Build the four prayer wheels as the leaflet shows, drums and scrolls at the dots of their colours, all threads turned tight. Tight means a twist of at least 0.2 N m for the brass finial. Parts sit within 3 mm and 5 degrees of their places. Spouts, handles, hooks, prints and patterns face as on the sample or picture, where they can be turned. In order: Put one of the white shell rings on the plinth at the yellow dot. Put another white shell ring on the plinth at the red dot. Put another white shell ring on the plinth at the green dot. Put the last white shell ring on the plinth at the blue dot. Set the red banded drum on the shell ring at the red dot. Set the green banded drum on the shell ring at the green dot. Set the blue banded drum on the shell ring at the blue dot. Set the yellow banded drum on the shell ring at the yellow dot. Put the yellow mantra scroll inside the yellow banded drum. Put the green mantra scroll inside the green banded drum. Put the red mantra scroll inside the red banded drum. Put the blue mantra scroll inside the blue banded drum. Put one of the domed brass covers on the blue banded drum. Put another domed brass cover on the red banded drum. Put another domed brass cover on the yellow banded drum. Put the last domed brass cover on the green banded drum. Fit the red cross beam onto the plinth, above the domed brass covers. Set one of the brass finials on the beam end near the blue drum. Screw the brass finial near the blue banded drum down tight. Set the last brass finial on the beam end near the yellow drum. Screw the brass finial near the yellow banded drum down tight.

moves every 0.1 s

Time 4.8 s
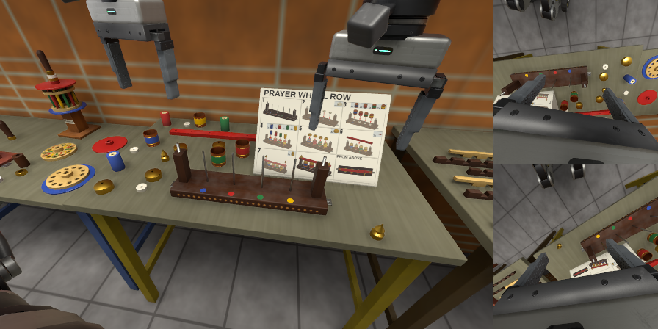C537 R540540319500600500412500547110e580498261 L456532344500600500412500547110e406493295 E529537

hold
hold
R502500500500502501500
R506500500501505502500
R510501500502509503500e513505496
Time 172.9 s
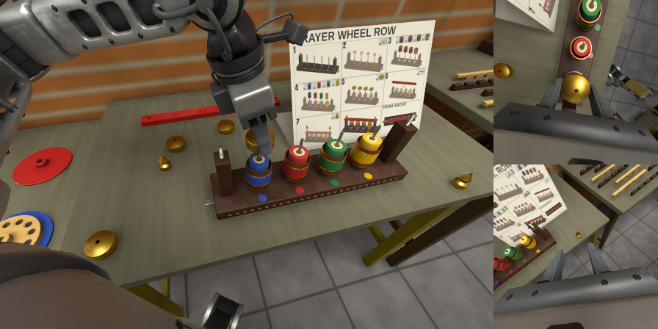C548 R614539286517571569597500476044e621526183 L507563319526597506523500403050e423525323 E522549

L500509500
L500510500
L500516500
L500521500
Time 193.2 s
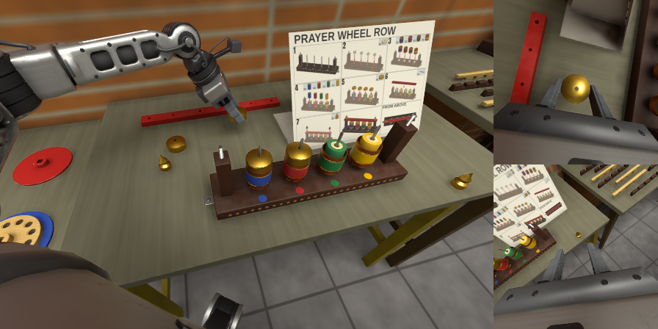C548 R614539286517571569597500476044e621526183 L498584369549587512523500403051e414536319 E522549

L540472480
L541474480
L542475480
L543476479
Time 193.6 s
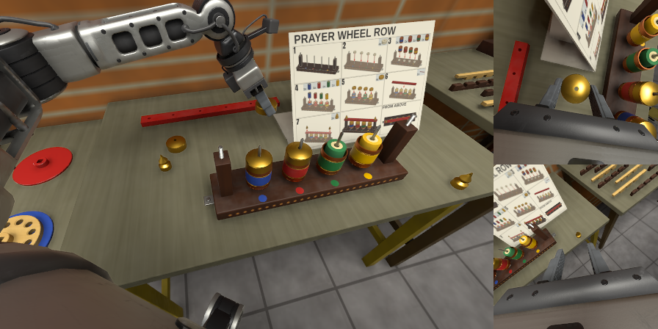C548 R614539286517571569597500476044e621526183 L516572360549587511523500403051e424532324 E522549

L543477479
L544478478e534485508
L544480478
L544483478
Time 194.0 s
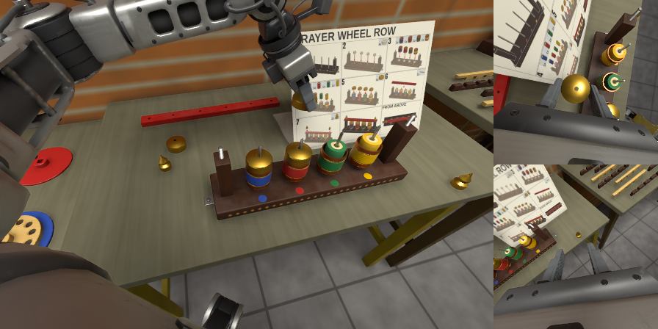C548 R614539286517571569597500476044e621526183 L535562350549587511523500403051e439526328 E522549

L545485478
L546488478
L546492478
L543499479
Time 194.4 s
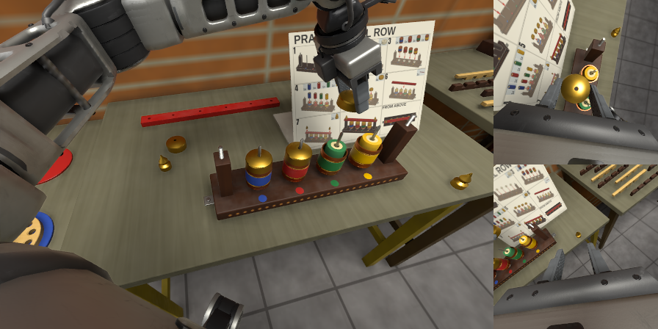C548 R614539286517571569597500476044e621526183 L555557340548587511523500403051e458522328 E522549

L538505481
L525508487
L513508494
L505506498
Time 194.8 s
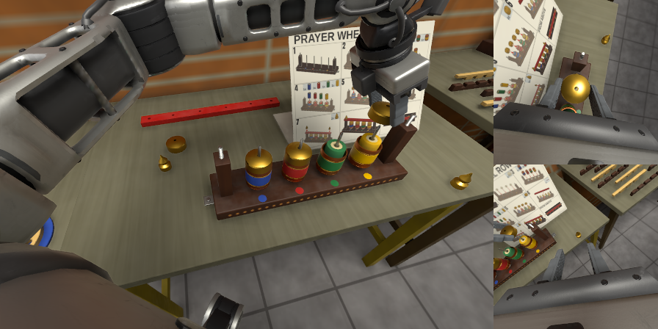C548 R614539286517571569597500476044e621526183 L567560334549587511523500403051e469523326 E522549

L502503499
L501501499
hold
hold
hold
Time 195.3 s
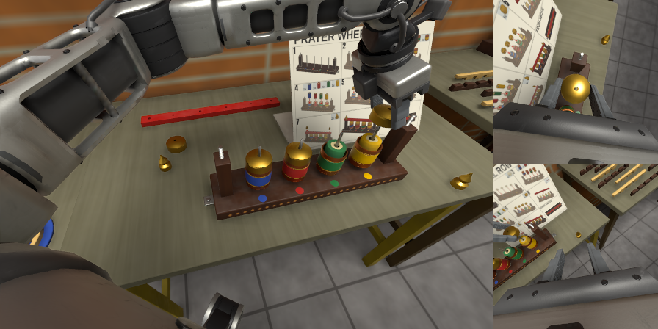C548 R614539286517571569597500476044e621526183 L568561334549587511523500403051e469523325 E522549

hold
L500503500
L499506499500500499500
L499508499
L500509500
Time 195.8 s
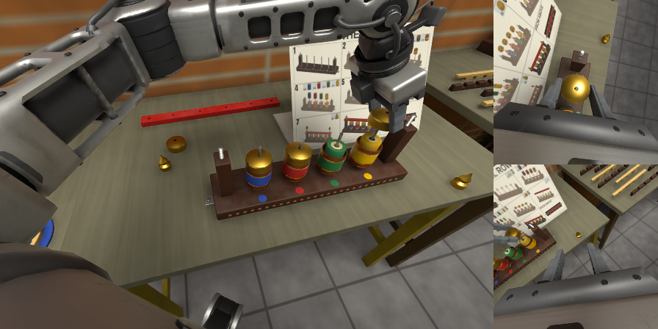C548 R614539286517571569597500476044e621526183 L567563334550586511523500403051e469525326 E522549

L500509500
L500511500
L500516500
L500521500
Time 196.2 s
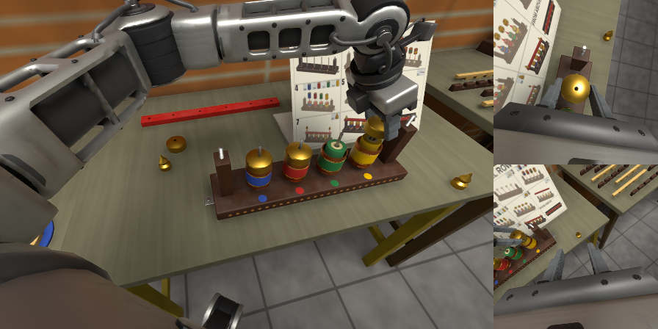C548 R614539286517571569597500476044e621526183 L568569334550586511523500403051e468527326 E522549

L500520500
L499515500
L500510500
L500507500
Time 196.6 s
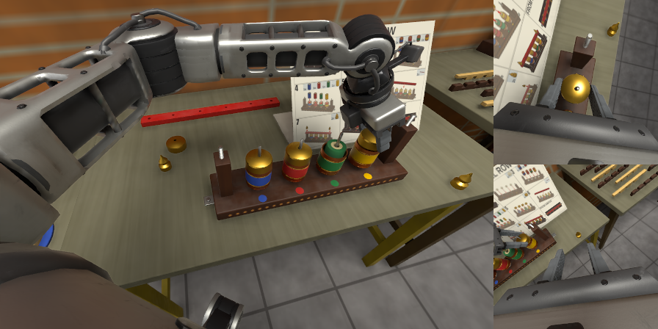C548 R614539286517571569597500476044e621526183 L567576334550586511523499403051e468531326 E522549

hold
hold
L500500501500500500515
hold
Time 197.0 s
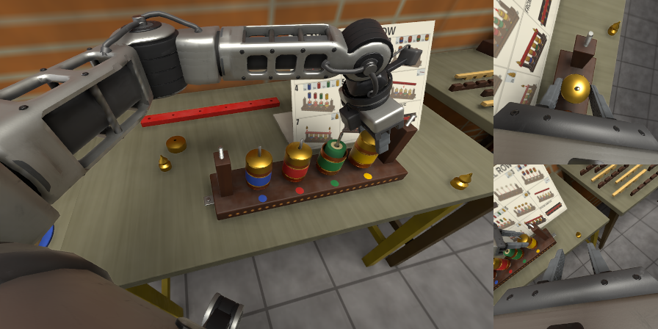C548 R614539286517571569597500476044e621526183 L567576334550586511523500403053e468531326 E522549

L500500500
hold
L500499500
L500493500
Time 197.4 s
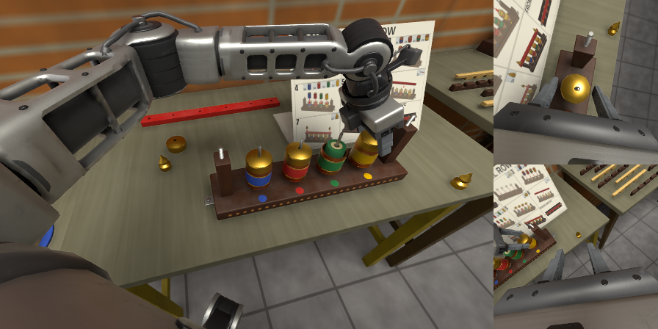C548 R614539286517571569597500476044e621526183 L567576334550586511523499403066e468531326 E522549

L499486500
L496476501
L490470502
L475473505500504500500
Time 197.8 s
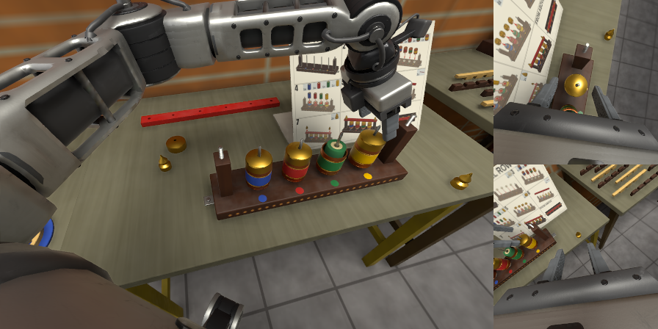C548 R614539286517571569597500476044e621526183 L564565334550586511522500402066e466527326 E522549

L460481507500508500500
L452489509500511500500
L449496509500512501500
L448501509499514501500
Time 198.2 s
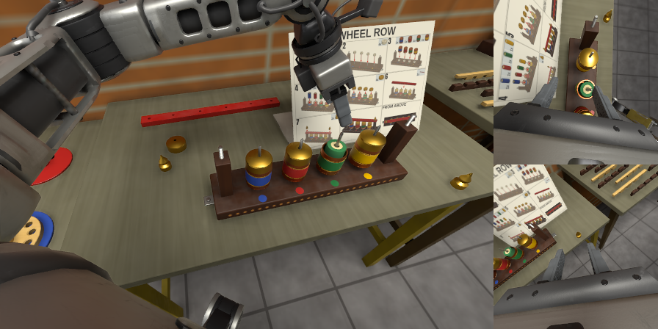C548 R614539286517571569597500476044e621526183 L543561338551586503506500400066e447527328 E522549

L448504510499515500503e454507496
L448507509500516500500e455506492
L448507509500517500500
L448509509500517501500
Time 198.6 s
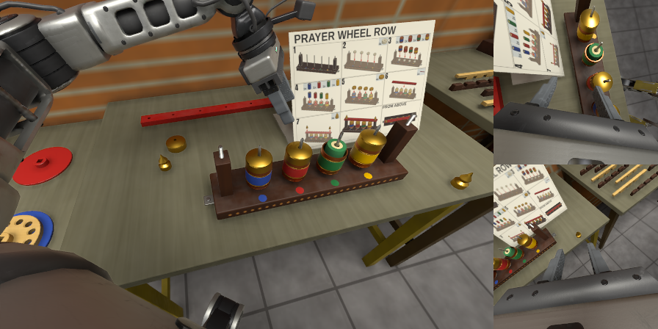C548 R614539286517571569597500476044e621526183 L520563343550586490481500402069e427530325 E522549

L448511509500517501500
L448512509500517501500
L449513509500517500500
L449514509500517500500
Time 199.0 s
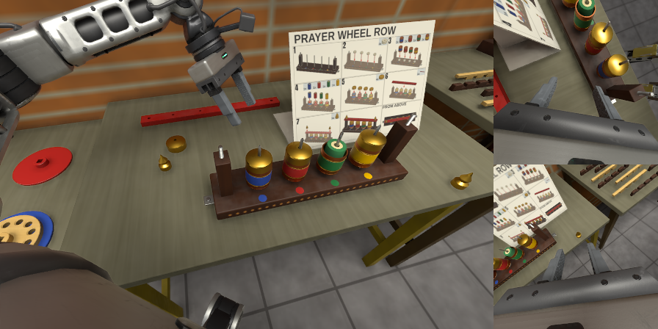C548 R614539286517571569597500476044e621526183 L497569347546586478457500410069e414533319 E522549

L449516509500517501500
L449517509500516501500
L450518509501515500500
L450519509501514500500
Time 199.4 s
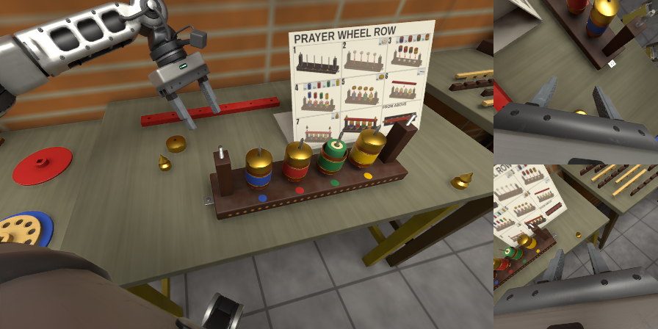C548 R614539286517571569597500476044e621526183 L474576351540586469437501422069e406535314 E522549

L452521509500512501500
L456523508500510501500
L463523507500507500500
L474518505
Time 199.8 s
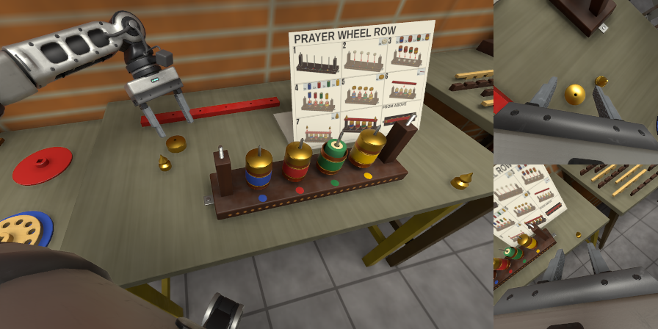C548 R614539286517571569597500476044e621526183 L456586354535586463428500431069e403537311 E522549

L486512503500501501500
L494506502
L498503501
hold
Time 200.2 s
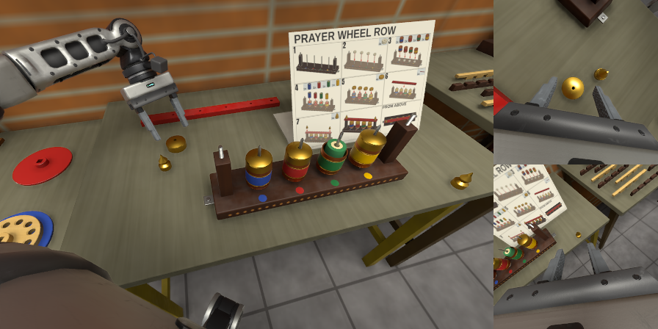C548 R614539286517571569597500476044e621526183 L454588355534586463428500431069e402538311 E522549

hold
hold
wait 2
L500505500
L500510501e500500499
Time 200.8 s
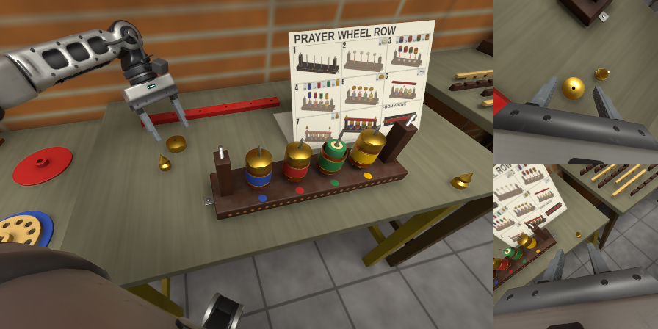C548 R614539286517571569597500476044e621526183 L454590355534586463428500431069e402538311 E522549

L500516501e501501500
L501519501
L501518500
L500513500501500500500
